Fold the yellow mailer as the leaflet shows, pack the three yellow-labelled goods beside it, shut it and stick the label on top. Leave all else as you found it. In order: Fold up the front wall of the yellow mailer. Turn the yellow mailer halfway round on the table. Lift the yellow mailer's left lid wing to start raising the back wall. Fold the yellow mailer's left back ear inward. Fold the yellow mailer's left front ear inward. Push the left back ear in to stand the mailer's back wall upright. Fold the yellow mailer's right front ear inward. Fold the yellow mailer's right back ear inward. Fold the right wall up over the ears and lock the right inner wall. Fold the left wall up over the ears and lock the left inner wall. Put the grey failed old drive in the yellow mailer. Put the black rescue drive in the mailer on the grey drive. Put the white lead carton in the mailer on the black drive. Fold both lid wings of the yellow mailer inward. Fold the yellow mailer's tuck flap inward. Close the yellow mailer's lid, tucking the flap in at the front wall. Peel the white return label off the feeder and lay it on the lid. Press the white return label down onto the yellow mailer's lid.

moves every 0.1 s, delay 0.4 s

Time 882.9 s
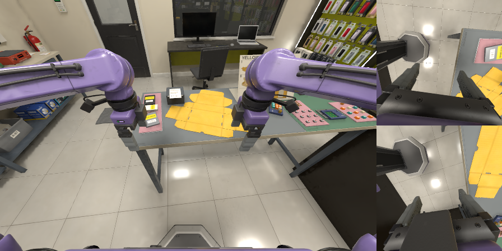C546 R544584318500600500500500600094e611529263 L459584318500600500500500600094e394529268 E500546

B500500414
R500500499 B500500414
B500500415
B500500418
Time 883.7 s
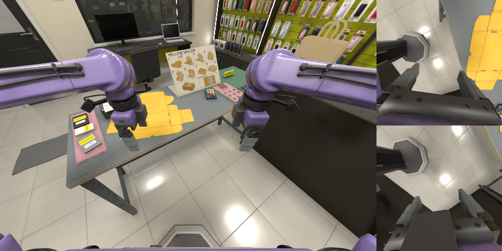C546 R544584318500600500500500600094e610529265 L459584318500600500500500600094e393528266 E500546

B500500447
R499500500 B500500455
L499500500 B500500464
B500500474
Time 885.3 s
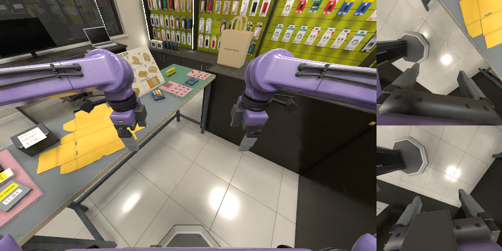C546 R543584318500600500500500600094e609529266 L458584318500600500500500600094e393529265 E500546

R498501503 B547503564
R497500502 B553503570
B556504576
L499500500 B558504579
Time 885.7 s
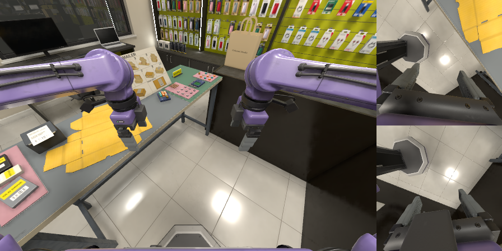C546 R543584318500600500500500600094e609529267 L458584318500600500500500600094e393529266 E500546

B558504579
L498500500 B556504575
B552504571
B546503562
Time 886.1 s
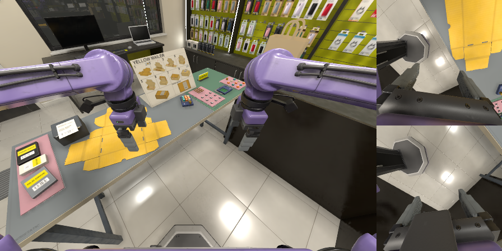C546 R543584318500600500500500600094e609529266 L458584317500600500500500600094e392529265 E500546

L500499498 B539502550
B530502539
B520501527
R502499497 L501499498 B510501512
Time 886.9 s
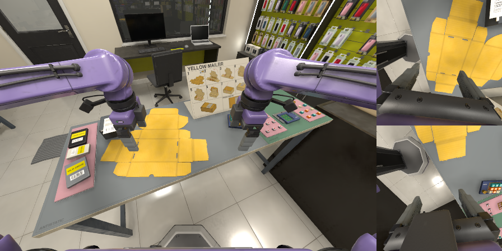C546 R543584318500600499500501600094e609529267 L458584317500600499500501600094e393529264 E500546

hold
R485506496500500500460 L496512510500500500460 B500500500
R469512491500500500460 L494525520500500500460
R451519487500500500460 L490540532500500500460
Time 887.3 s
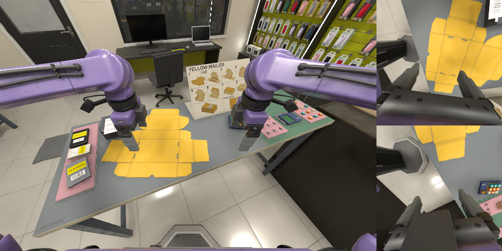C546 R543584318500600500500500600094e609529266 L459584318500600500500500600094e393529266 E500546

R440522486500500500460e463487523 L487548539500500500460
R435524484500500500460e456488526 L486554541500500500460
R434525483500500500486e451490526 L488556538500500500484
R435525482e447491524 L490560530
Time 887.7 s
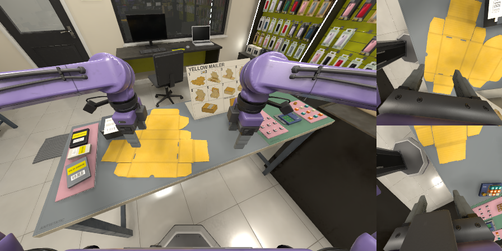C546 R539586317500600500500500600054e606528268 L457588321500600500500500600055e393530268 E500546

R435526482e444495522 L493562522
R435526482e442499519 L495556513
R435528482e440503517 L498546506
R436529482e439507514 L500531501
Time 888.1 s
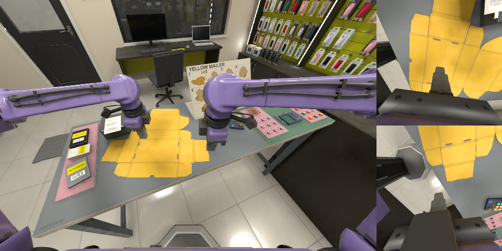C546 R517594311501600500500500600000e591523276 L454606334500600499500501600000e395537277 E500546

R438532483e439511512 L501520499
R445540485e442517511 L500514499
R454547488e449522510 L500512500
R471548492 L500509500
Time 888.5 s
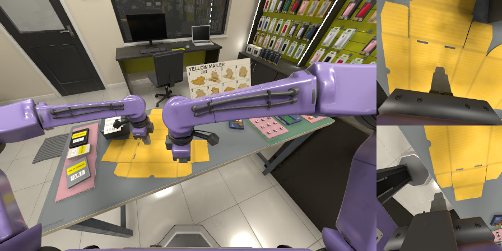C546 R496602305501600500500500600000e569521283 L451624340500600499500501600000e395546284 E500546

R487542497
R497527501 L500507500500500500500
hold
hold
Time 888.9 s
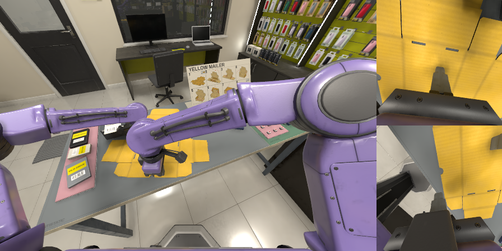C546 R473618299501600500500500600000e548527288 L451632341500600499500501600000e396548286 E500546

hold
hold
hold
hold
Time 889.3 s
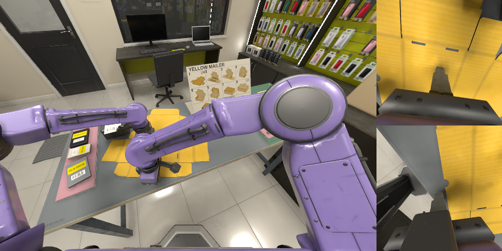C546 R470629298500600500500500600000e541532290 L451632341500600500500500600000e395548286 E500546

R500501503
hold
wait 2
R500504502 L501508500
R500508502 L501510500
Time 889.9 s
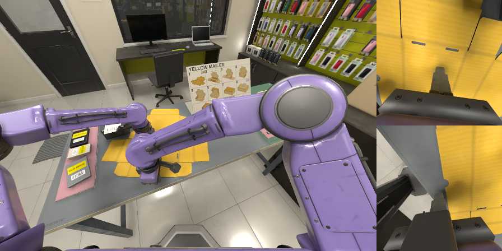C546 R470629298500600500500500600000e542532290 L451632341500600501500499600000e395548286 E500546

R500511503
R500511503
R500509504
R500507504
R500504508
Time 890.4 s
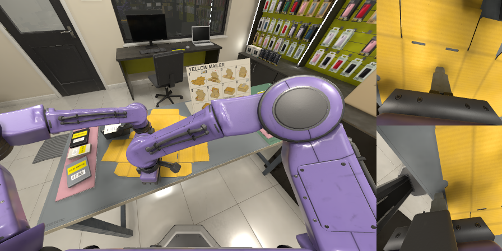C546 R470630299500600500500500600000e541532290 L451632341500600501500499600000e395548286 E500546

R500503512
R500502513
R500501510
R500498508
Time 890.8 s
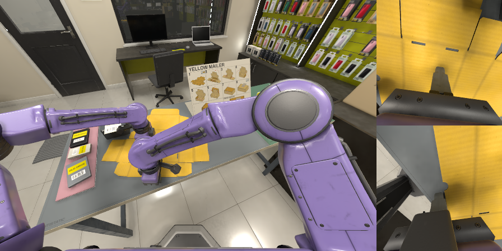C546 R470633300500600500500500600000e540534291 L451632341500600501500499600000e395548287 E500546

R500493508
R500488509
R499486508
R499494502
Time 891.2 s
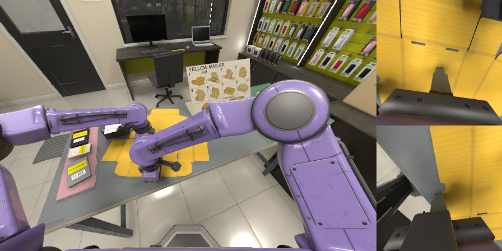C546 R469633301500600499500501600000e540535292 L451632342500600501500499600000e395548287 E500546

R499503495e499499499
R499510495
R499513498
R500510506
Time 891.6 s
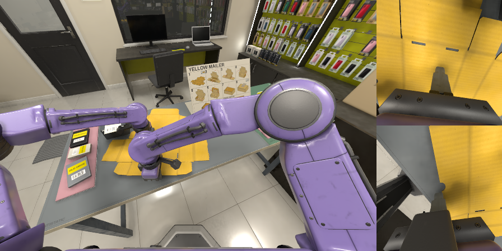C546 R470630302501600499500501600000e541533292 L451632342500600501500499600000e395548287 E500546

R500504510
R500495511
R500488509
R500481513
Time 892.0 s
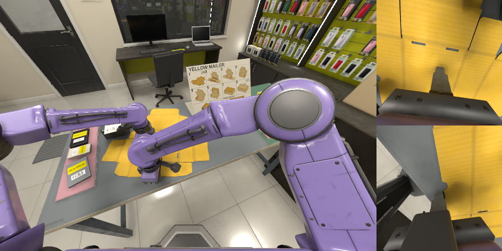C546 R470632300500600500500500600000e541534291 L451632341500600501500499600000e395548286 E500546

R499478516
R499479520 L500510499
R499480524
R501483528502500505500
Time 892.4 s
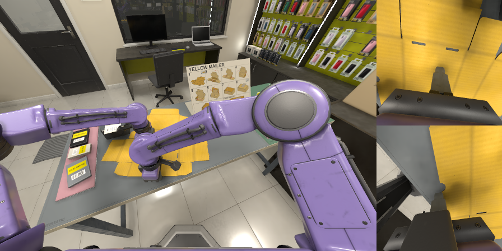C546 R470632302500600499500501600000e541534292 L451632342500600501500499600000e395548287 E500546

R503486532502501510500
R506492535502501513500e534504511
R509498536502501514500e536508513
R510502533501501514500e536511513
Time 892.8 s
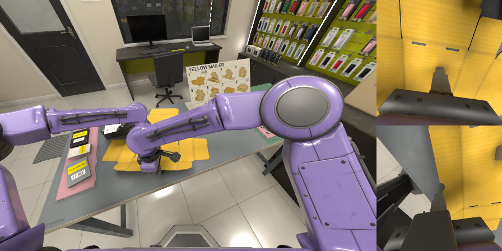C546 R470624305501600498499502600000e543533292 L451632342500600502499498600000e395549287 E500546

R509502529501501514500
R509504525501501514500
R509507524501500513500
R507511522500500509500
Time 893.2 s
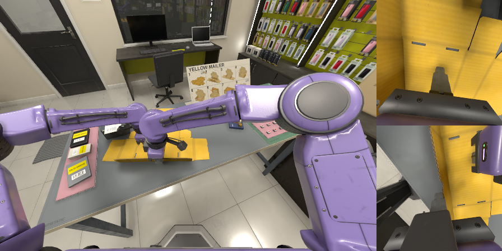C546 R471619315487599499499501600000e553534295 L451632342500600502500498600000e395548287 E500546

R505513520500500504500
R502511514
hold
hold
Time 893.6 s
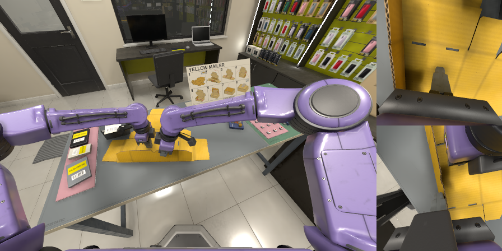C546 R474620323470595500500500600000e565539299 L452633342500600501500499600000e395548287 E500546

hold
R509494497
R515484491500500498540
R516474487500500491540
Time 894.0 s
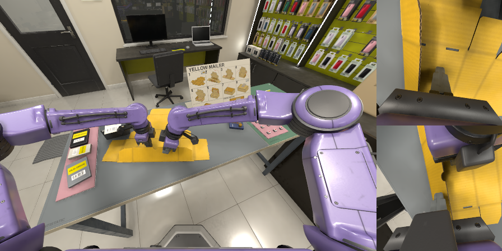C546 R475623328466594499500501600000e567542300 L452633342500600501500499600000e395548286 E500546

R510470487500500483540e483473484
R504477484500500477531e465474484
R501490481500500476500e459480485
R501510486500500481500e463492492
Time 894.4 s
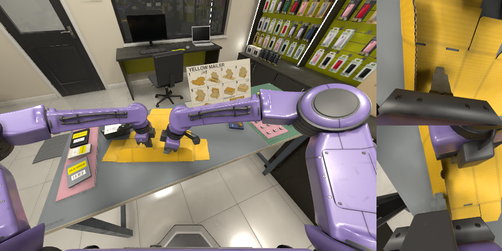C546 R477621326466594499500501600009e569540299 L452633342500600501500499600000e395548286 E500546

R501525494500500488500e473504500
R501533500e484511506
R500529502500500498465e490511507
R500519504
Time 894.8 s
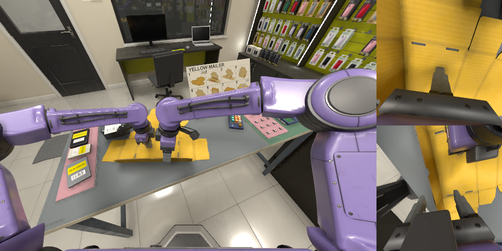C546 R480612320489599500500500600070e560531293 L452633342500600501499499600000e395548286 E500546

R499509505
R499502507
R500501507499500500465
R500501506
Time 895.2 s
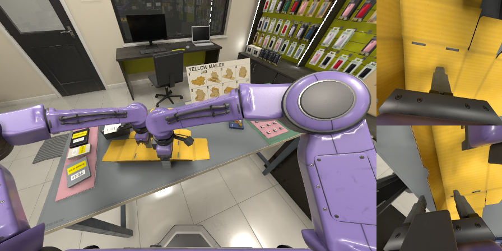C546 R480621318500600500500500600058e553533294 L451632341500600501499499600000e395548286 E500546

hold
hold
hold
hold
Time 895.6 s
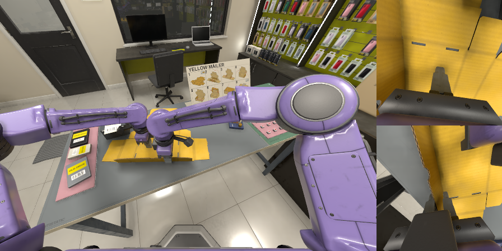C546 R480623320500600500500500600007e552534295 L451633342500600501500499600000e395549287 E500546

R500503501 L498490500499500500535
R500501502 L498469499e497489491
R500500502 L498444498e495481484
R501500500 L496433493e494478480
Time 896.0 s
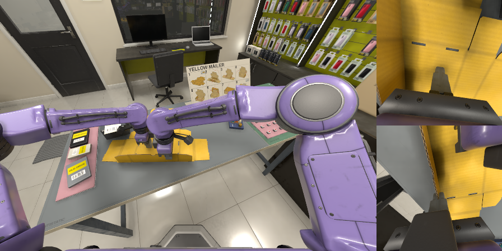C546 R480622321500600501499499600003e552534295 L452632342500600501500499600000e395548287 E500546

R507500497501498500500 L491431485e490477474
R515500495500495500500 L485435476e486480468
R526500492500490500500 L479441466e480485461
R534500489500487500500 L475447459e476492457
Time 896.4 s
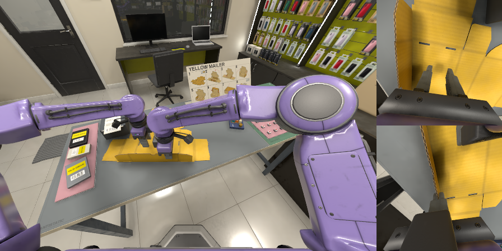C546 R480622321500600499500501600003e553534294 L451620340500600500500500600035e394545283 E500546

R539500487500486500500 L472451454
R540500488499485500500 L472455453e475506458
R540500490499484499500 L475462458e477515467
R539500492499483499500 L479470467e482518478
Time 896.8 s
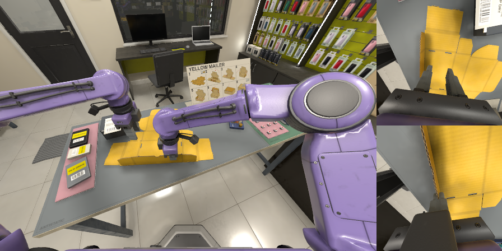C546 R486622319500600500491500600003e557533294 L445597331500600501500499600035e389538271 E500546

R539501494500482499500 L487482481e490512489
R538501496499481500500 L494492491
R536501498500480500500
R534500501499479500500
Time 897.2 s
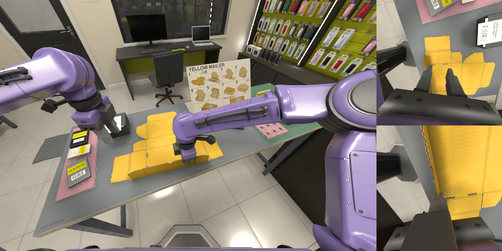C546 R500622315500600500472500596003e572532293 L436581315501600501500499600035e379540256 E500546

R529500505500477499500e530515495
R525500510500475499500
R519501514500473499500
R514501517500473500500
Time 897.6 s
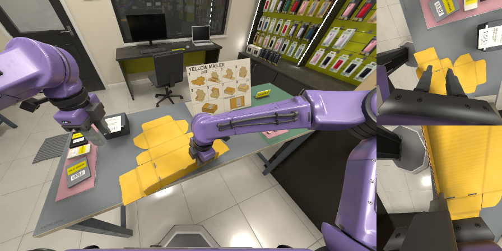C546 R514622313500600500449499586003e586534290 L433578312500600500500500600035e377543253 E500546

R508501520500473500500
R504500522500473500500
R499500523500473500500e498515510
R496500524500473500500e495516512
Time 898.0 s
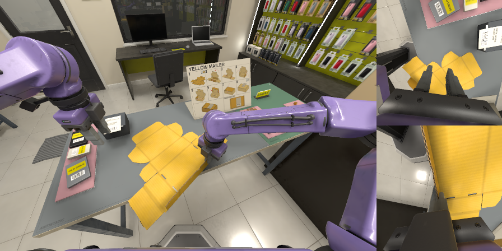C546 R523622317500600500424500565003e596540288 L433578312500600500500500600035e377543253 E500546

R492500524500474500500
R490500524500474500500
R488501524500474500500
R486501524500474500500
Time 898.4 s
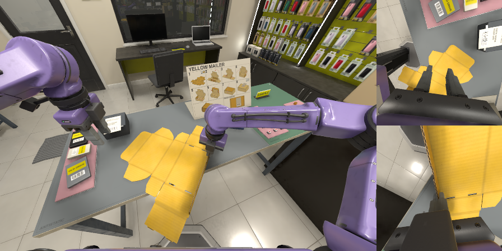C546 R524622325500600500406500535003e598545291 L433578312500600500500500600035e377543253 E500546

R485500523500475500500
R484500522500475500500
R482500521500475501500e481515513
R481500520500475501500e481516512
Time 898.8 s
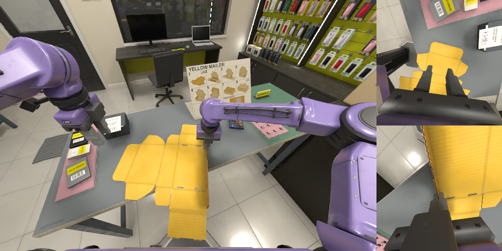C546 R520622334500600500400500502003e594550296 L433578312500600500500500600035e377543253 E500546

R480500519501475500500
R480500518501474500500
R479500517501474500500
R479501516500474500500
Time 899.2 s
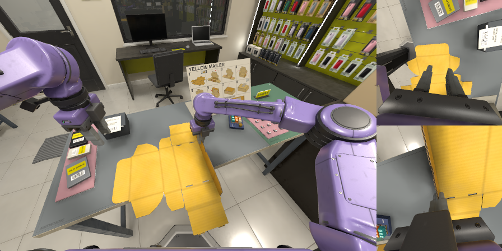C546 R515622341500600499403500474003e587554300 L433578312500600500500500600035e377543253 E500546

R478501514500474500500
R478501512500474500500
R478500510500473500500e475514506
R478500509500473500500
